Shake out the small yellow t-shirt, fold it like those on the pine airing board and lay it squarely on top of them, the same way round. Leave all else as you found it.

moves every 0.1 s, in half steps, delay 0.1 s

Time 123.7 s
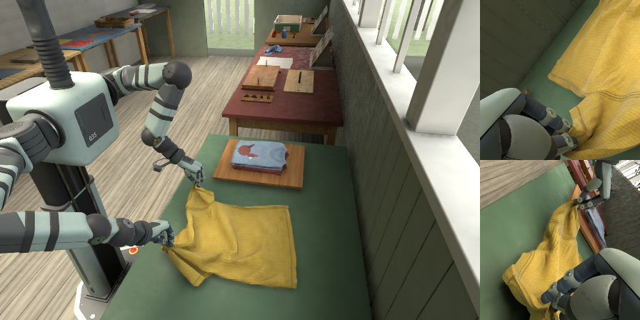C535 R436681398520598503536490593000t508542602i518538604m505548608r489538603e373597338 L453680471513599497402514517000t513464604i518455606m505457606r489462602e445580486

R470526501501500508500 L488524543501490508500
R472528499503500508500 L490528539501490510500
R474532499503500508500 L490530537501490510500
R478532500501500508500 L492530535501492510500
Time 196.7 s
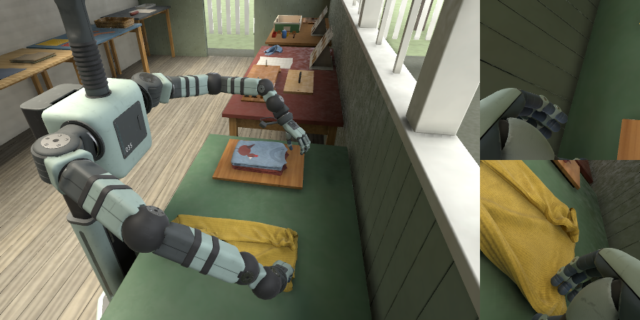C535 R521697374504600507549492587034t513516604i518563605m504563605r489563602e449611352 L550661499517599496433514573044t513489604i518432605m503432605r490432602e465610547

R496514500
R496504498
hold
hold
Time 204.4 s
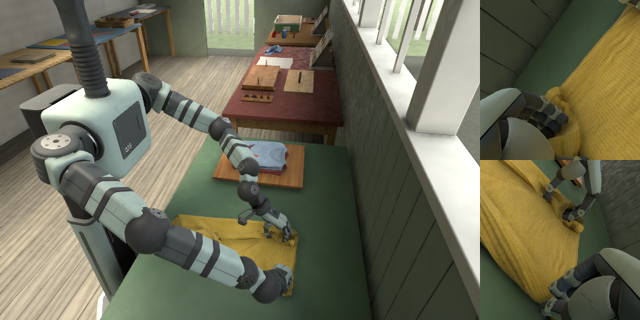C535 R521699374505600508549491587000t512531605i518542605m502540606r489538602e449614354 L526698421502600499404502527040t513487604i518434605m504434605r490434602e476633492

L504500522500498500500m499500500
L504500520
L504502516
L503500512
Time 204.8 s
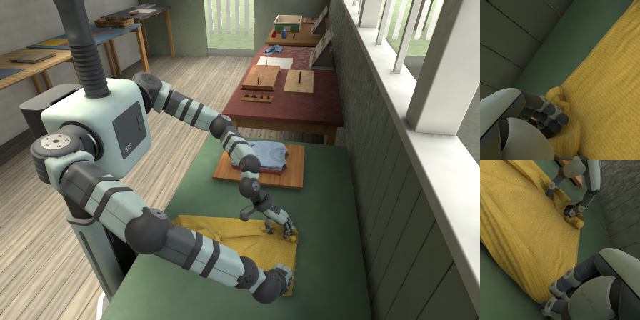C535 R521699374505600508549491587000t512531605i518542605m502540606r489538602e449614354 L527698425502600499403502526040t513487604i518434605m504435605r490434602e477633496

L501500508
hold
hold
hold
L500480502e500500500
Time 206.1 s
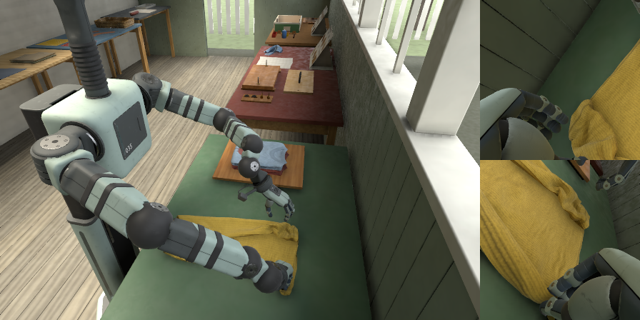C535 R522697375502600498549501587000t512531605i518542605m502540605r489538602e451610354 L527679429505600499406505533040t512487604i518434605m503434605r490434602e479628501

R502476524478498504500 L495470569500514496500e491492569
R503476526476498504500e521478532 L497474585500514496500e486488584
R503478528477498506500 L498474595500514496500e479482593
R503480530477500506500 L498476601502514498500e472480595
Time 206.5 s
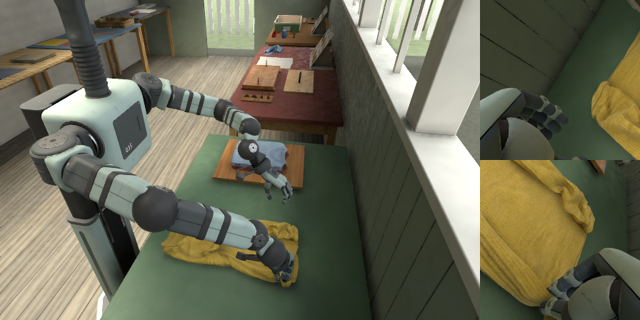C535 R522693380499598482547517587000t512532605i518542605m502540605r489538602e454602358 L526673445508600498410508543040t512487604i518434605m503435605r490434602e477626517

R505482532474500505500 L498478603502514498500e463478592
R505486532472498505500 L498478597500514496500e458478585
R505492532472498505500 L497478589500514496500e458476577
R505496532475498507500 L496480583500512498500e458474565
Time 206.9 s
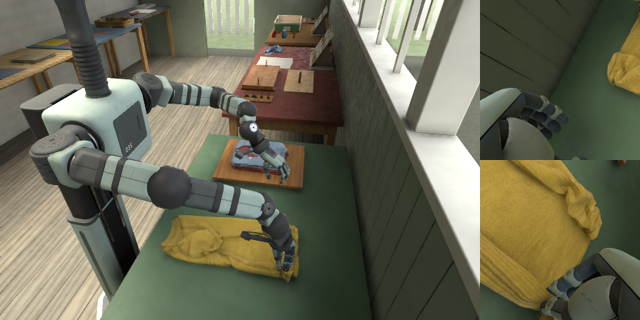C535 R524689386495593463545535582000t512532605i518542605m502540605r489538602e459598368 L526668466510599498415510552040t512487604i518434605m503435605r490434602e469621538

R503500530475498507500 L498480579502510498500e460474556
R503504528474498505500 L498482575502510498500e461476548
R503506526474498505500 L497482571502510498500e462478542
R502510522476498504500i497477487 L497484567502510498500
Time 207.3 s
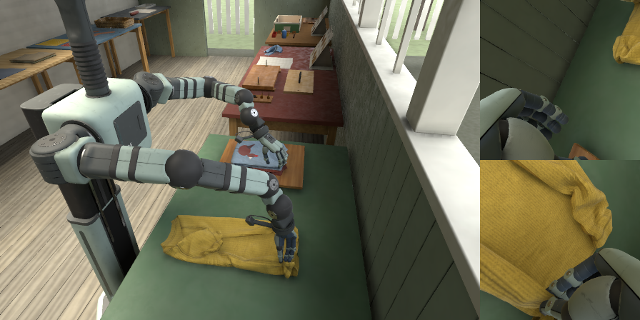C535 R526690392492584446542552574000t512532605i518542605m502539605r489538602e463599385 L526664483512599498420511559040t512487604i518434605m503435605r490434602e460615551

R502512518478500504500 L498486562500510498500
R499512514480500504500 L498488557500508498500
R499512514482498504500 L497490549502506498500
R499510510484498502500 L498492542502506498500
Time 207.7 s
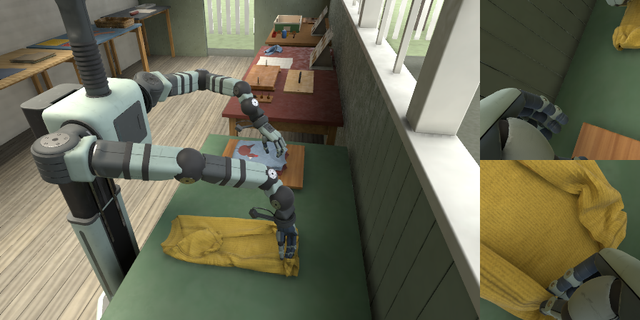C535 R527692396489574434539565565000t512532605i518542605m502539605r489538602e462610403 L526662497513599497424512564040t512487604i518434605m503435605r490434602e452610559

R497508508484498502500 L497492534
L498494520500502500500
R494500497496500500500
hold
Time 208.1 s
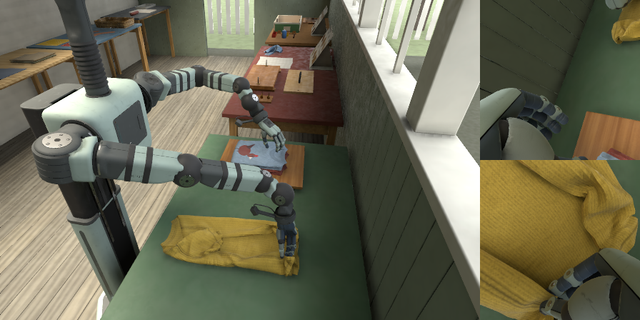C535 R527694398489568427538571560000t512532605i518542605m502539605r489538602e459618409 L526660503514599497426512567040t512487604i518434605m503435605r490434602e448607562

hold
hold
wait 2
L497498494
hold
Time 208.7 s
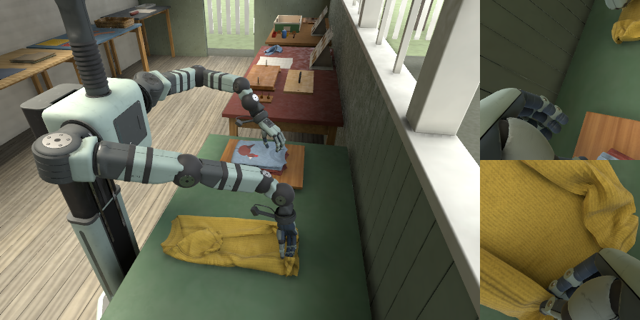C535 R527694398489567427538571560000t512532605i518542605m502539605r489538602e459618409 L526661503514599497426512566040t512487604i518434605m503435605r490434602e448607562

hold
hold
R494500501504498500500e504490498
R495502507508498497500e508480495
R495504509510498497500
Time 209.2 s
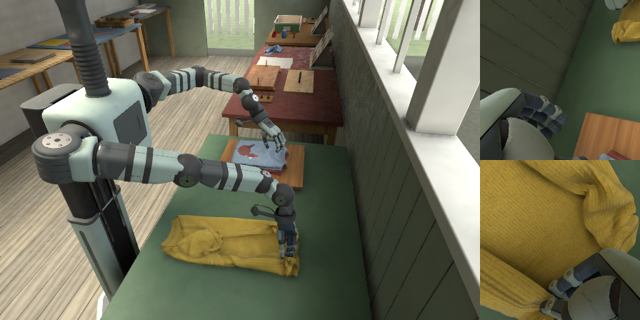C535 R527694398489568428537570561000t512532605i518542605m502539605r489538602e459617408 L526661503514599497426512567040t512487604i518434605m503435605r490434602e448607561

R495506511512498497500
R495504511512498495500
R495502509510498495500t506536479i497478488
R496500502506498497500t504528486i498485492m502494496r500503501
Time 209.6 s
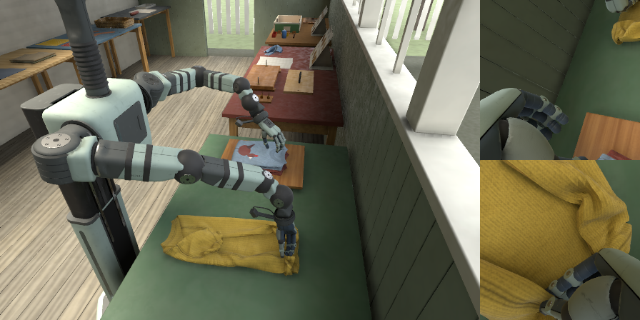C535 R528696401492574433538564566000t512532605i518542605m502539605r489538602e461613407 L526661503514599497426512567040t512487604i518434605m503435605r490434602e448607561

Rt502510496i499499499m501505499r499510501
Rt500496500i500511501m500511501r500513501
Rt500493500i500513501m499512500r501509500
Rt500491501i500510499m500511500r501507500
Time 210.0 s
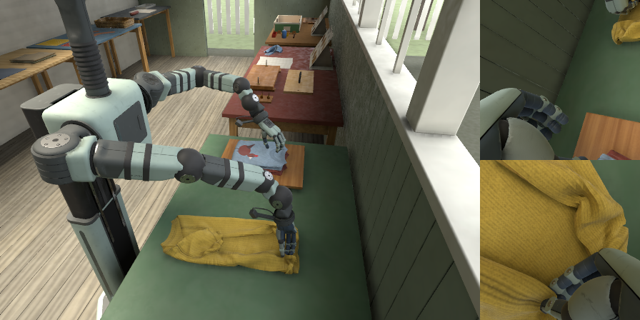C535 R528696401493576435538562568000t513533604i518546606m504545605r489546603e461612406 L526661503514599497426512567040t512487604i518434605m503435605r490434602e448607561

Rt500495500i500504499m500505499
Ri500499499m500501500
hold
Rm500499500
hold
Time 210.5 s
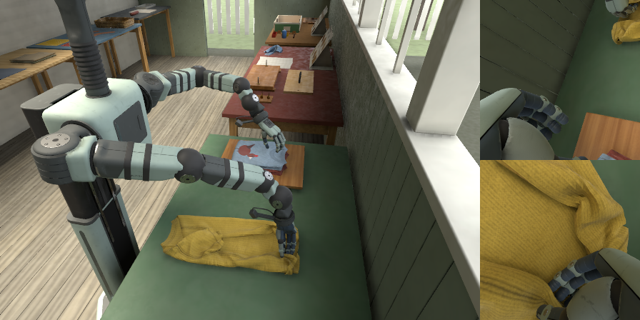C535 R528696401493576435538562568015t513526604i518553605m503554605r490553603e461612406 L526661503514599497426512567040t512487604i518434605m503435605r490434602e448607561

hold
hold
hold
R492496499
hold
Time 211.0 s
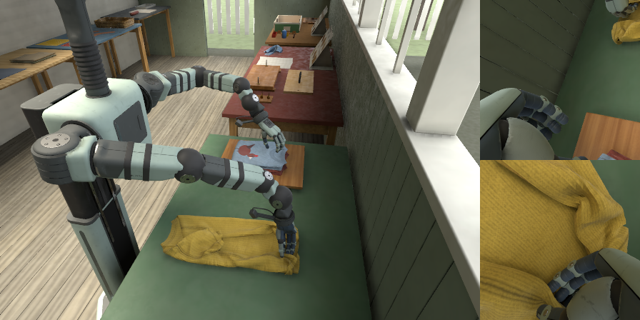C535 R528697402493576435538562568014t513526604i518553605m503553605r489553603e461612406 L526661503514599497426512567040t512487604i518434605m503435605r490434602e448607561

hold
R494496497
hold
R494498499
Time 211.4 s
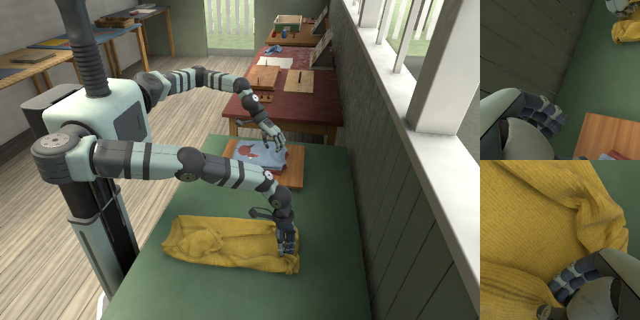C535 R527696402493576435538562568014t513526604i518553605m503553605r489553603e462610405 L526661503514599497426512567040t512487604i518434605m503435605r490434602e448607561

R495496507506500499500
R497492514512500497500
R498488518516500494500
R494484519520502496500
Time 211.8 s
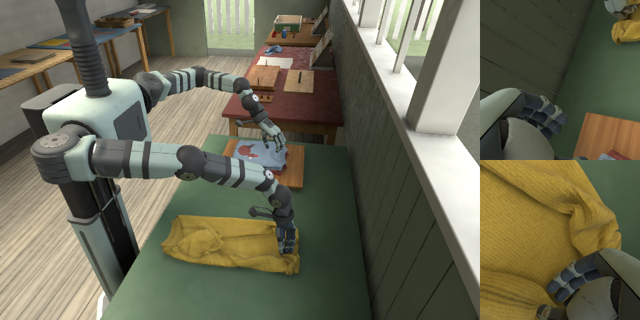C535 R528695404495579439539558572014t513526604i518553605m503553605r489553603e462608404 L526661503514599497426512567040t512487604i518434605m503435605r490434602e448607561

R491476511522502496500
R488468505522502496500
R484458504521504494500
R480452502521506494500
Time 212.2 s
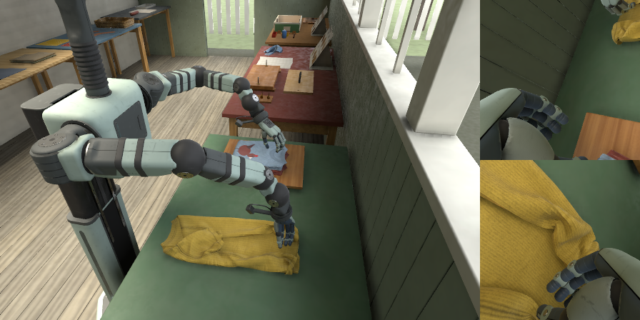C535 R527690407497588452542545579014t513526604i518553605m503553605r489553603e464598394 L526661503514599497426512567040t512487604i518434605m503435605r490434602e448607561

R476452500524506496500
R474458499524508496500
R469464493522510496500
R467468487521510494500
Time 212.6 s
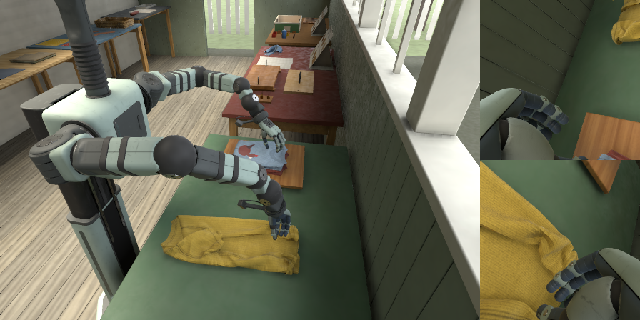C535 R522681408498595467549529582014t513526604i518553605m503553605r489553603e461587379 L526661503514599497426512567040t512487604i518434605m503435605r490434602e448607561

R464472482519510494500
R464476480518510496500
R466480479518510496500
R466484479516508496500
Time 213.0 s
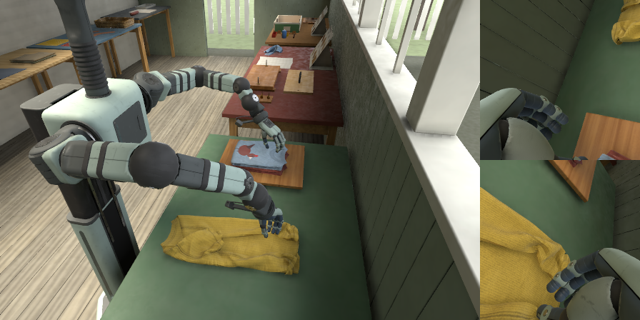C535 R515675405500598481556516581014t513526604i518553605m503553605r489553603e456581364 L526660502514599497426512567040t512487604i518434605m503435605r490434602e448607562

R470488479512506497500
R474492483510506497500
R485494489
hold
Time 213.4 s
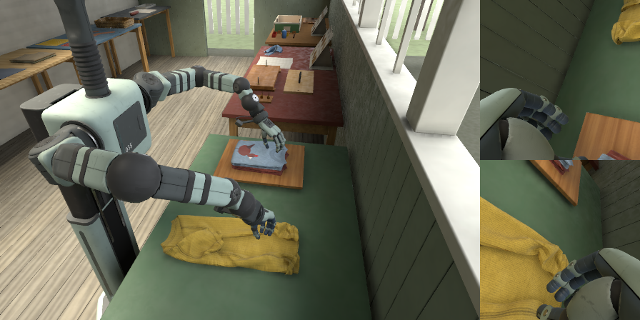C535 R510673401502599489560507579014t513526604i518553605m503553605r489553603e449580354 L526661503514599497426512567040t512487604i518434605m503435605r490434602e448607562

hold
hold
hold
hold
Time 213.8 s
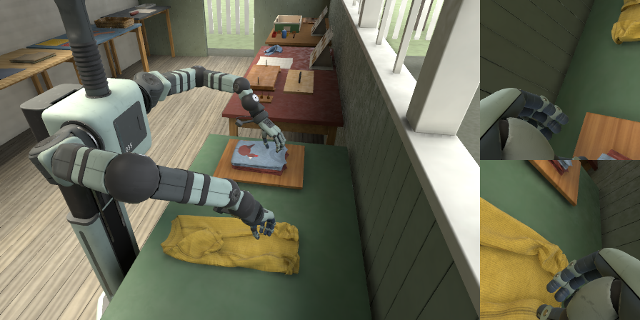C535 R510673401502599489560507579014t513526604i518553605m503553605r489553603e449579353 L526661503514599497426512567040t512487604i518434605m503435605r490434602e448607561

R500500498 L496498498
hold
R498500500
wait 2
R504498496502504500500t500497500i500503500m500502500r500503500 L500498480r500501500
R509498491502510502500t500494500i500506500m500506500r500506500 L504498459500500502500t500499500i500501500m500501500
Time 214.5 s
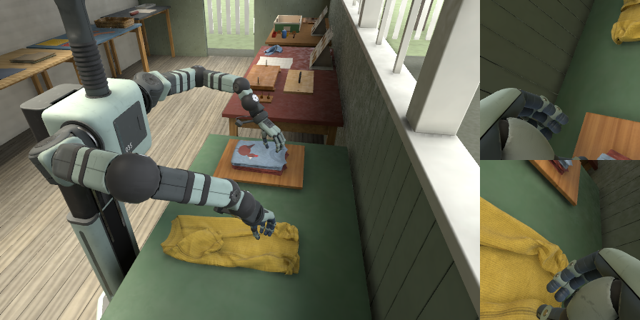C535 R510673401502599489560507579014t513526604i518553605m503553605r489553603e449580353 L526661503514599497426512567040t512487604i518434605m503435605r490434602e448607562

R515500488502514502500t500491500i500509500m500509500r500509500 L508500443502500504500
R519502488500514502500t500490500i500509500m500510500r500510500 L509502435503498506500e550526459
R521502488500516504500 L509506427501498506500e553528450
R521500488502518504500 L510508421501498506500e556526442
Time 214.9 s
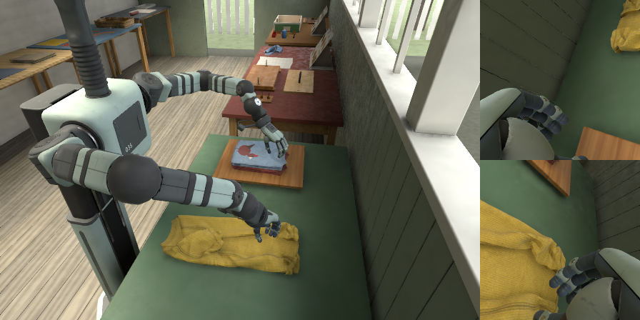C535 R513673399500600490567507574030t512518604i518561605m503561605r489562603e450581354 L528661492511599498426510566038t512486604i518435605m503435605r490435602e456611556

R523502486502520504500 L511510414503498506500
R522504484502522504500 L511512410503498508500
R525504485502522504500 L513514406501498508500
R525504487502522504500 L514516404501498506500
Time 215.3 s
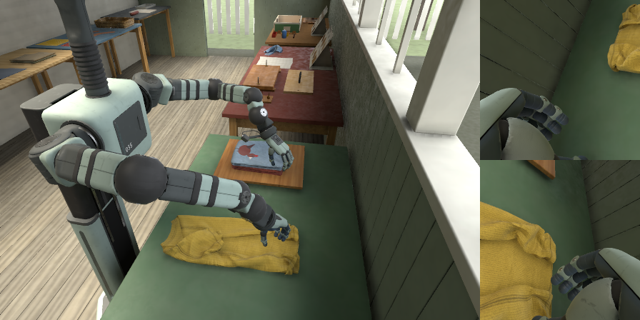C535 R519674397495600492577509563038t512514604i518564605m503565605r489565603e452583356 L531664474505600499424505565038t512486604i518435605m503436605r490435602e468615542

R525506489500524504500 L513520406503498506500e545516411
R525508491500524502500 L513522410503498508500e541512405
R523508492500524500500 L513524412503496508500e533510406
R521510490500522500500 L512526416505496506500e526506405
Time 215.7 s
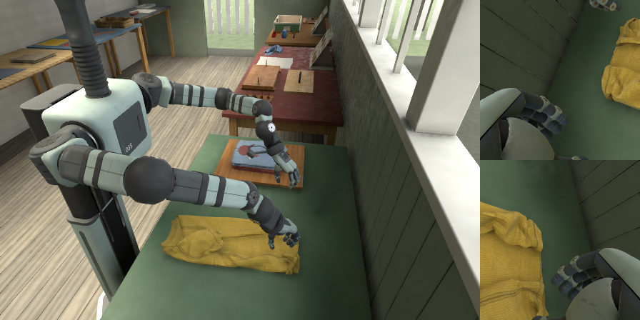C535 R525676394491599494587511549038t512514604i518564605m503565605r489565603e454585359 L534669454499600500423499564038t512486604i518435605m503436605r490435602e478618524

R517512492500522500500 L510530421506496503500
R518512494500520500500 L511532429504496504500
R516514496500518500500 L510530437502498504500
R514512497500516498500 L506528445502498504500
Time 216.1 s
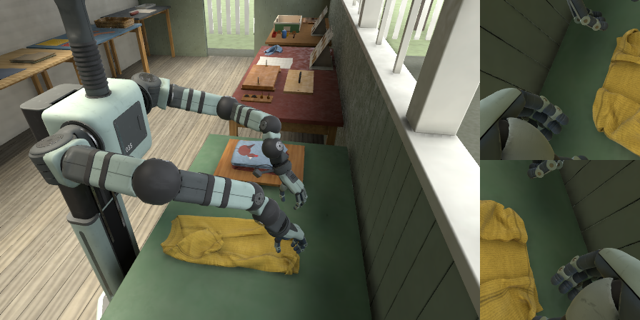C535 R529679393490599496593511534038t512514604i518564605m503565605r489565603e456589362 L537675436495600504421493561038t512486604i518435605m503436605r490435602e482618504

R510510497500514498500 L505524455502498504500
R506508499500512500500 L504520463502498502500
R504504500 L500510480502498500500
L497502494
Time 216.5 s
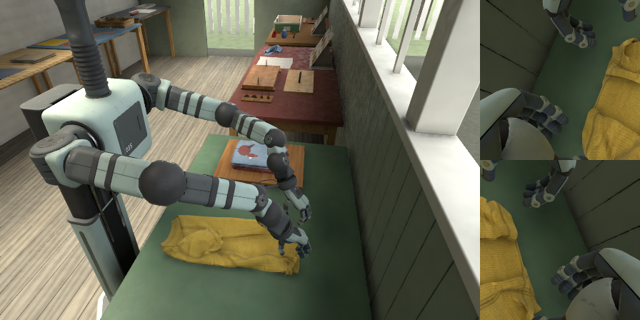C535 R532682392490599497597511523038t512514604i518564605m503565605r489565603e458592365 L539681426492599506421490560038t512486604i518435605m503436605r490435602e482618490

hold
hold
hold
hold
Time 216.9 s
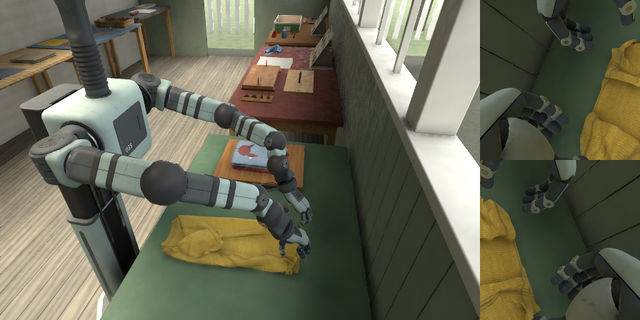C535 R532682392489599497597511523038t512514604i518564605m503565605r489565603e458592365 L539682425492599506420490560038t512486604i518435605m503436605r490435602e482618489

hold
L496500504
R498496502
hold
hold
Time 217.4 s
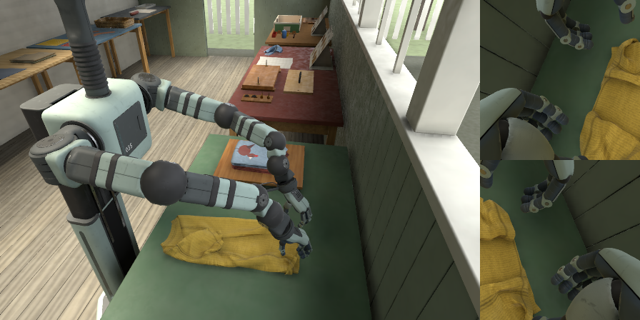C535 R533682392490599497597511523038t512514604i518564605m503565605r489565603e458592365 L539682425492599506420490560038t512486604i518435605m503436605r490435602e482618489

hold
R500508500 L502504500
R504516500 L506514499500500502500
R508524499500502502500 L508522499502498502500
R510530499 L510528499
